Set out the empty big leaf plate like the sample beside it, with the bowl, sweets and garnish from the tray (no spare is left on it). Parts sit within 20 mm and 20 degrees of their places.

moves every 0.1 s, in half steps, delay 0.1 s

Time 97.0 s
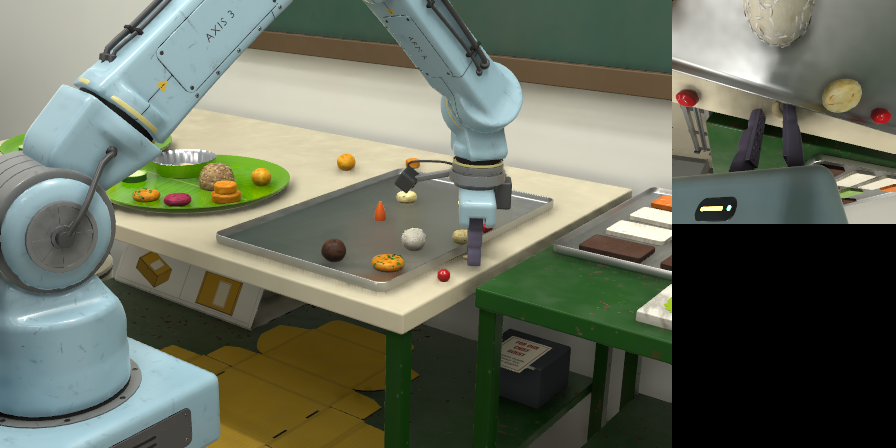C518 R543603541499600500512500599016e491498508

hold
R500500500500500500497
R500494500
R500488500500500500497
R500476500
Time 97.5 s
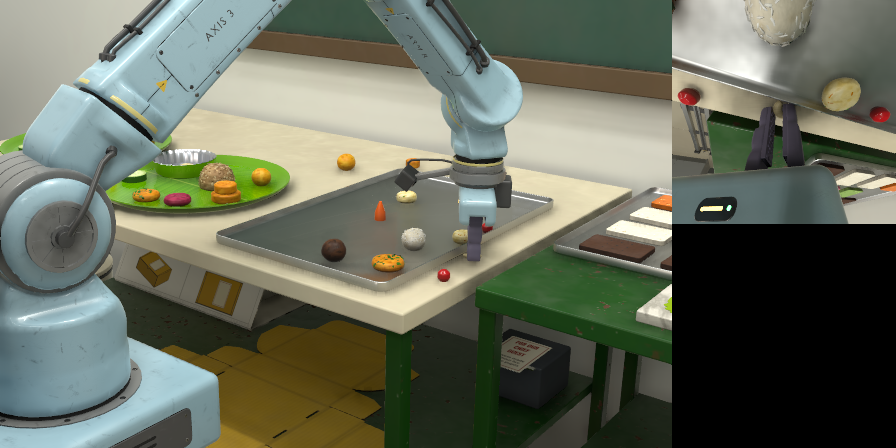C518 R543601541499600500512500599010e491497508

R500468502
R500470500
R500480500
R500490500
R500496500
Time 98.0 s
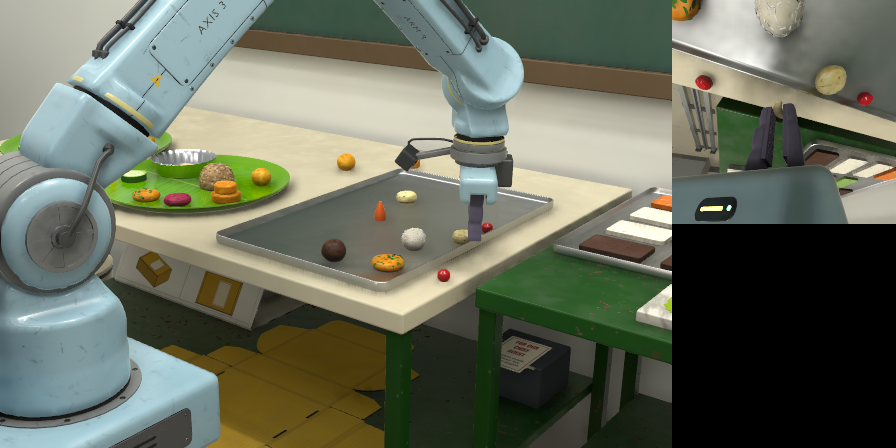C518 R543595541499600500512500599010e488495507

hold
hold
R492492506500494500500
R485486513500488500500
R473484524500478500500
R464486532500470500500
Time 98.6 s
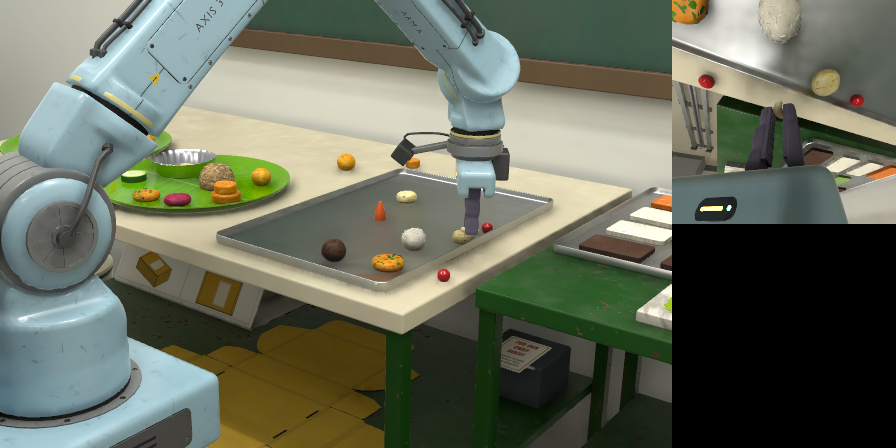C518 R541593543499600500505500600010e486493507

R456486539500466500500
R454490539500464500500
R454494539500464500500
R454494541500462500500
R454494541500462500500
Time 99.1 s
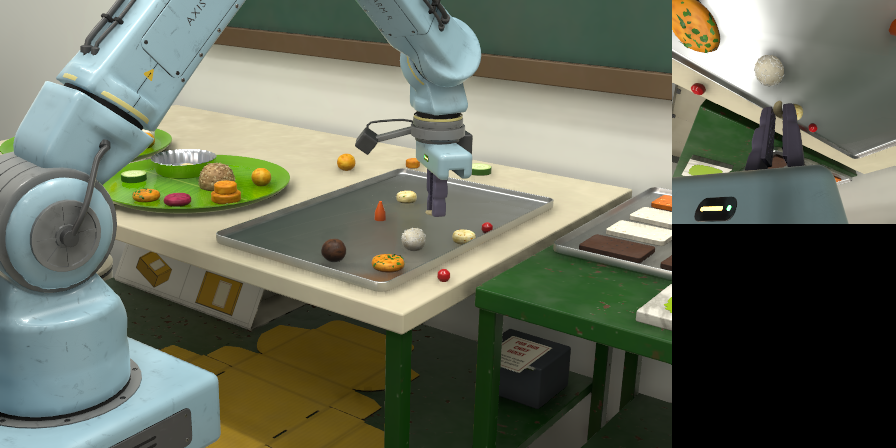C518 R527590554500600500468500595010e481490509

R454496539500464500500
R452496541500464502500
R456496539500464500500
R456498539500462500500
R454498539500462500500e492500506
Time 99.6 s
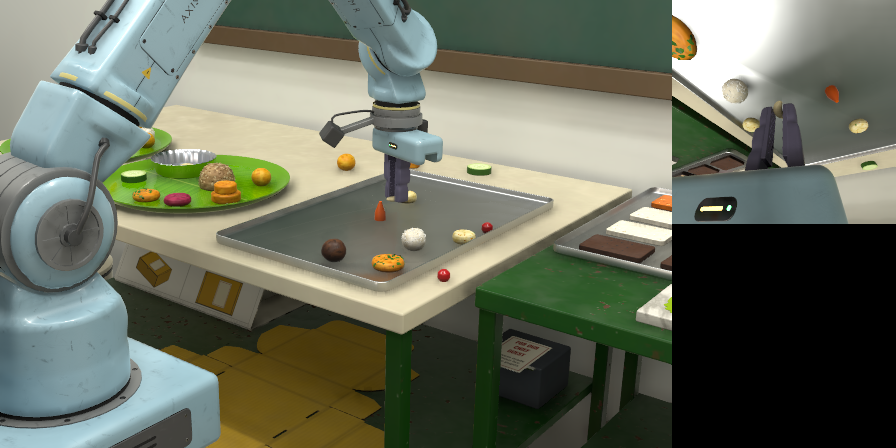C518 R514589565499600500437500578010e476489512

R454496539500464500500
R454496539500464500500
R454496541502462500500
R456498541502464502500
R456498539500464500500
